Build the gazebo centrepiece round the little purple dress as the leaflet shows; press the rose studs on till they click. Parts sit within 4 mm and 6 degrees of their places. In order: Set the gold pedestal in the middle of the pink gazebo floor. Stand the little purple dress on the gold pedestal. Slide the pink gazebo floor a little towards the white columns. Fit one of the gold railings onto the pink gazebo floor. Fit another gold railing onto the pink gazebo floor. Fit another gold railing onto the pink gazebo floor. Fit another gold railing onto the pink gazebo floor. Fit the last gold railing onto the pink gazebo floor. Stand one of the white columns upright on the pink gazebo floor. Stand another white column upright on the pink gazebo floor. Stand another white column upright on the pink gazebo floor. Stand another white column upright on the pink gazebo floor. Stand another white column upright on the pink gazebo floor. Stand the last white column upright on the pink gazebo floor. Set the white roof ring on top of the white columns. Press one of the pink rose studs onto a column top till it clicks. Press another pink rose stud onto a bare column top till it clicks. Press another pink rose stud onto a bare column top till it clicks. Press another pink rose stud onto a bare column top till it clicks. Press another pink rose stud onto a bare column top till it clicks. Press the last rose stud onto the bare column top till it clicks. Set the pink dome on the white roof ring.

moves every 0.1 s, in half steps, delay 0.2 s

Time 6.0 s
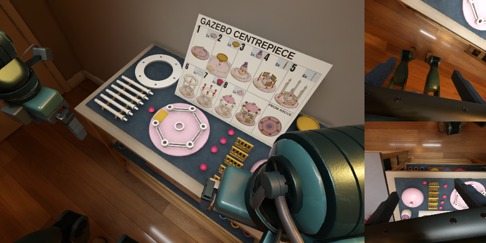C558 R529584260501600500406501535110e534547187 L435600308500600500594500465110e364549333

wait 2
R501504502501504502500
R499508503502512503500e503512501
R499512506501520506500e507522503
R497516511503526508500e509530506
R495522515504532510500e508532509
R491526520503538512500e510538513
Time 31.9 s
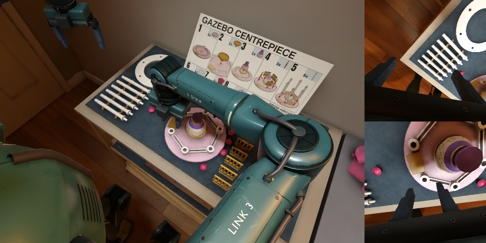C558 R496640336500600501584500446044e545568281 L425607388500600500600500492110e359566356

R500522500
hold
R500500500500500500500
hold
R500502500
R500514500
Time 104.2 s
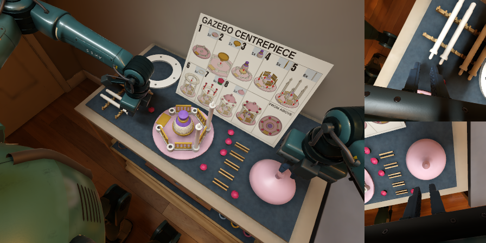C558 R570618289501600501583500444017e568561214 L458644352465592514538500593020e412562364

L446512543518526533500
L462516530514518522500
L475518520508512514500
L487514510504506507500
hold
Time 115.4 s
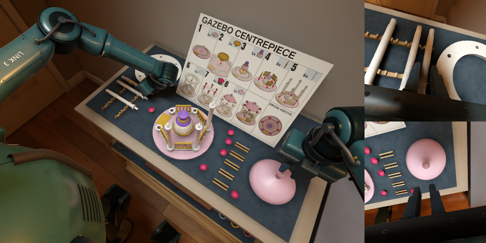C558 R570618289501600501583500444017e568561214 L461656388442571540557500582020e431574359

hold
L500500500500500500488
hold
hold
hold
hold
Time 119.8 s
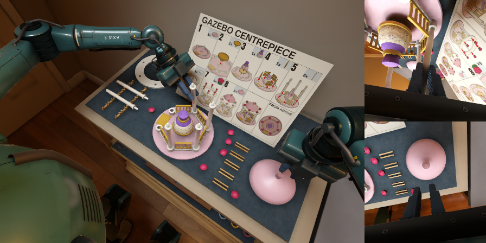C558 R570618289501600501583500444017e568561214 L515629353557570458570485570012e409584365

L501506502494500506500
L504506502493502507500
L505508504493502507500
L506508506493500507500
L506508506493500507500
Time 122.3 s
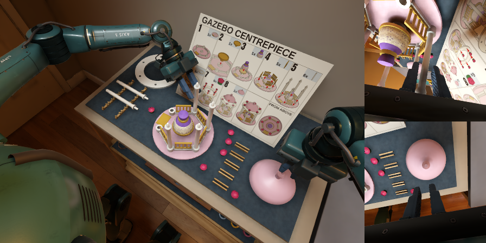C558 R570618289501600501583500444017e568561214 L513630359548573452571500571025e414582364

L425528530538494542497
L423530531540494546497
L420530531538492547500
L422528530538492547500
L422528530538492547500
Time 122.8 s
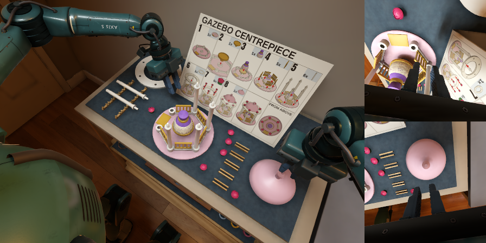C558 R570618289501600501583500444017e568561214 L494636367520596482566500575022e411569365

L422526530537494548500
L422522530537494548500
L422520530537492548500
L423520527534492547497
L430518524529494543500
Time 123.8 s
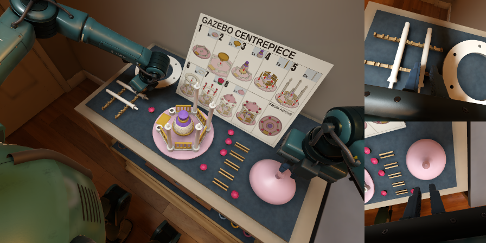C558 R570618289501600501583500444017e568561214 L458648381449578535557500582019e423564362

hold
hold
L498510501
L497522502
L495530503
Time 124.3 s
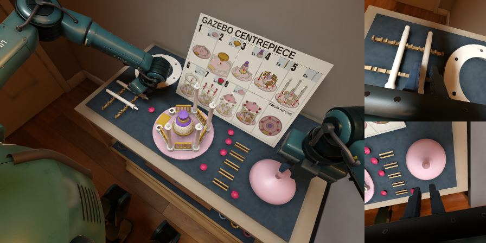C558 R570618289501600501583500444017e568561214 L457649381447577536557500582019e424565362

L497530502
L497526502500502500500
L497518502e497516502
L498510501e497514502
Le498506501
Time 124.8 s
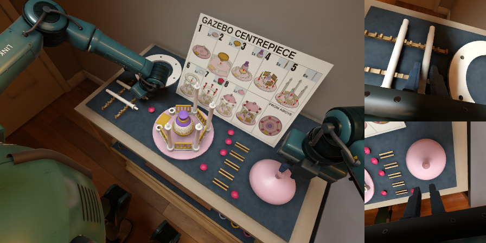C558 R570618289501600501583500444017e568561214 L456656382447577537557500582019e424570362

L500500500
L500500500500500500488
hold
hold
hold
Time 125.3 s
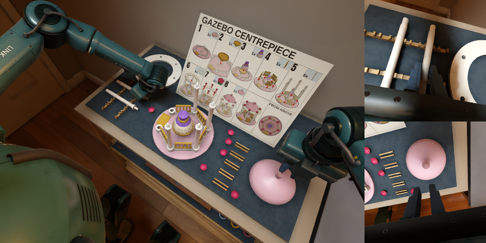C558 R570618289501600501583500444017e568561214 L456657382447577536557500582013e424571362

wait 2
L505484497497502495500
L510466494492504491500
L521460489484506482500
L534466483476508473500
L543466478467512466500
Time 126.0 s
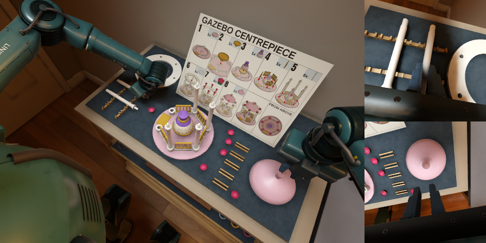C558 R570618289501600501583500444017e568561214 L458652381452580534559501581012e420567363

L548462475462514462500
L551460473462512462500
L553460472462512462500
L555460468461512463500
L555460468459512464500
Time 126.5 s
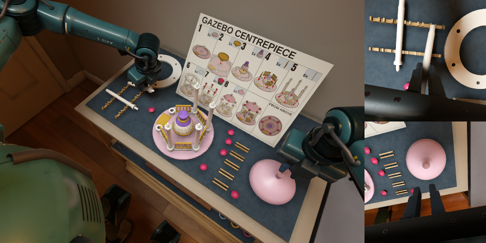C558 R570618289501600501583500444017e568561214 L470642375482598510568505573012e408564365

L555460468457512465500
L555462468457512468500
L553466467455510469500
L550468467455510469500
L547470469453510470500
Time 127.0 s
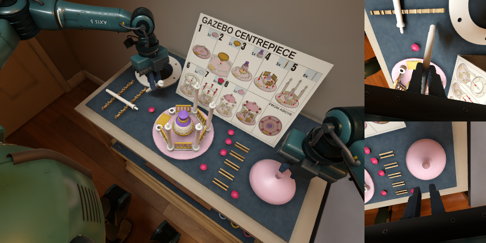C558 R570618289501600501583500444017e568561214 L484632366512595472577509563012e406570366

L545472470454510472500
L538476474459508476500
L531484478465506482500
L522498486477504489500
L514512492486502492500
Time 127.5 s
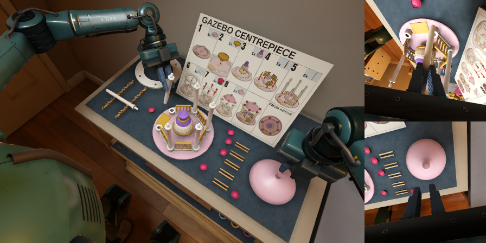C558 R570618289501600501583500444017e568561214 L496625359528572437584513552012e412580365

hold
L500504500497500499500
hold
hold
L500502500
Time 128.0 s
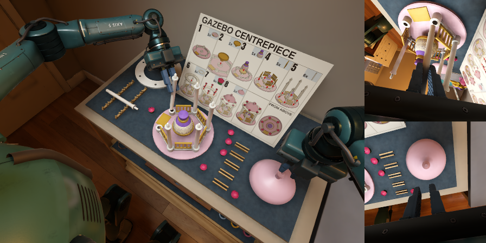C558 R570618289501600501583500444017e568561214 L498626357531564429586514550012e414584364

L500504500
L500508500
L500510500
L500510500
L500508500
L501508502
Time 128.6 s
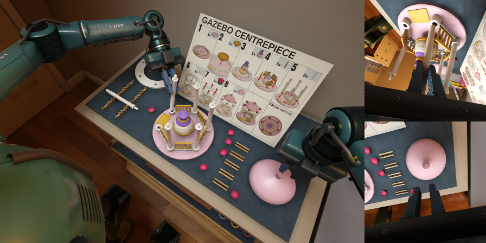C558 R570618289501600501583500444017e568561214 L498628357530564429586514549012e414585364

L504506502
L507502503
L507502503
L505502504502500499500
L501502502504500495500
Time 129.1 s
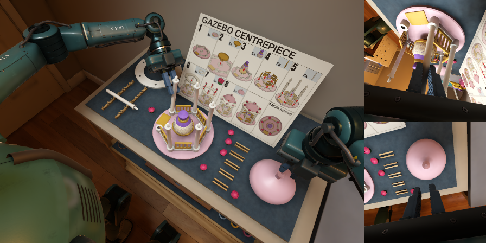C558 R570618289501600501583500444017e568561214 L499629357530564429586515549012e416585363

L497504499505500492500
L494506499505500492500
L493508497505498492500
L493508497505498492500
L493508497505500492500
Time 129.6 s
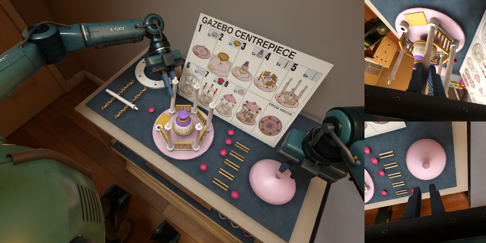C558 R570618289501600501583500444017e568561214 L498630357531564430586511549012e412586364

L493508497505502492500e483498503
L493508497503500493500
L494508499503500493500
L494508499504500495500
L496506498502500496500
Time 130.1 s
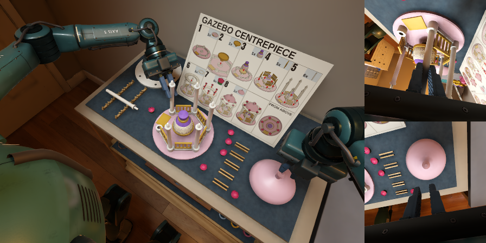C558 R570618289501600501583500444017e568561214 L496632356536565433587503550012e407586365

L497504499
hold
hold
L500502500500500500510
L500500500500500500513
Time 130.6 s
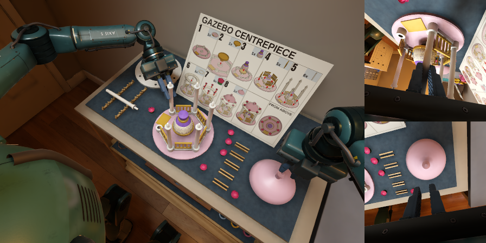C558 R570618289501600501583500444017e568561214 L496633356538564434587500550012e406587365

hold
hold
hold
hold
L491486512501500502500
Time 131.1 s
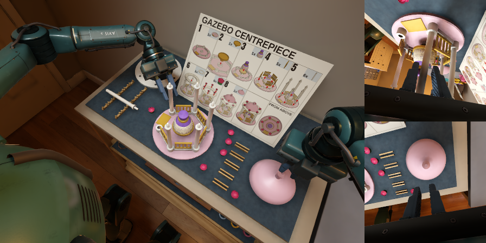C558 R570618289501600501583500444017e568561214 L496633356538564434587500550025e406587365

L480478524504500502500
L463486532517494508500
L450504529530490519500
L440516525540486527500
L435526521542486530497
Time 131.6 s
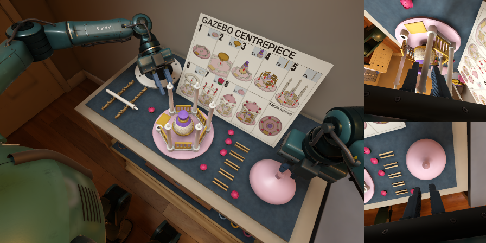C558 R570618289501600501583500444017e568561214 L490630361537571440585500552025e400582366

L434528519543484532500
L434528519543484535500
L435526517544484536500e485456498
L436526514542486537500
L439524512540484539500
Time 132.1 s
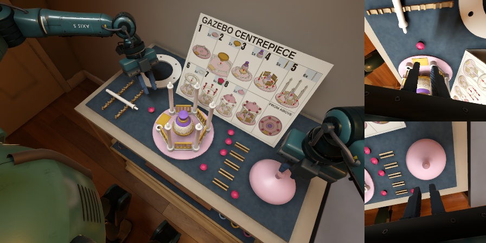C558 R570618289501600501583500444017e568561214 L473637366519596477577500563022e390571366

L443524510539484540500
L448522507539484540500
L453520503538484542497
L461518501536484543500
L464516499534484543500
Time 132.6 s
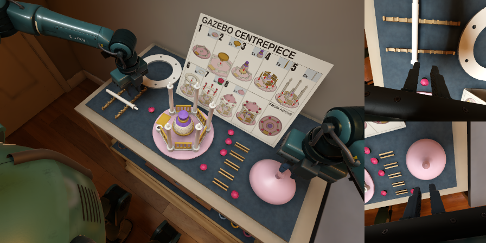C558 R570618289501600501583500444017e568561214 L458643369485598514568500573022e397565366

L470512497529486539500
L475510497526488534500e567504491
L482514497518492524500
L488518500509494515500
L493514500504498507500
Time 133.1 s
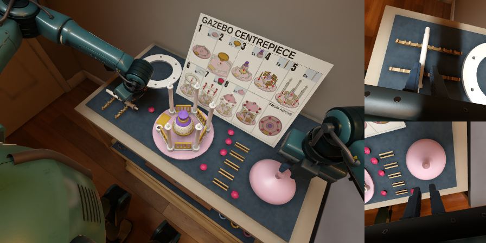C558 R570618289501600501583500444017e568561214 L450647369451580535558500581019e414566364

hold
hold
hold
L499510503
L498522504
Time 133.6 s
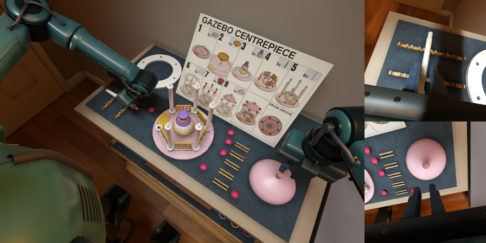C558 R570618289501600501583500444017e568561214 L449649369447577537557500582019e416567364

L497530502
L497528502
L497524502
L497520502
L498512501
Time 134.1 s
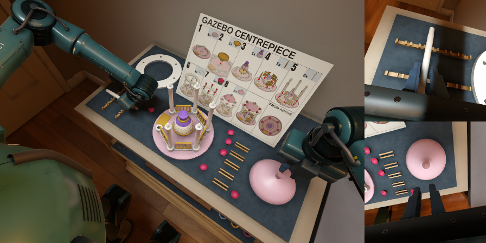C558 R570618289501600501583500444017e568561214 L448655369447577537557500582019e416571364

hold
hold
L500500500500500500488
hold
hold
hold
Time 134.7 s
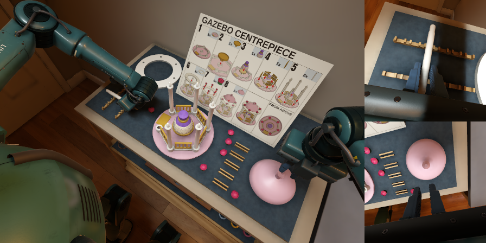C558 R570618289501600501583500444017e568561214 L448657369447577537557500582013e416572364

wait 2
L502482496497498495500
L505466492493494488500
L509460485488490477500
L514464477484486467500
L520464471481484458500
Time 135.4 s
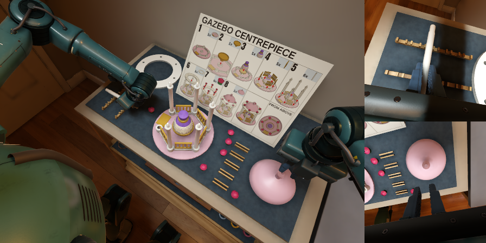C558 R570618289501600501583500444017e568561214 L448652368451581532555500584012e411568365

L524462466479482452500
L529462463480482449500
L535460462481482451500
L540460459484482451500
L544460456487482449500
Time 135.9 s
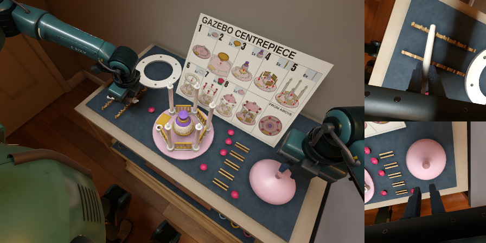C558 R570618289501600501583500444017e568561214 L455642360485598512540495591012e391566366

L550462455488484446500e444504490
L555464456490484445500
L558466457492484446500
L558470457495484447500
L559470459498486447500
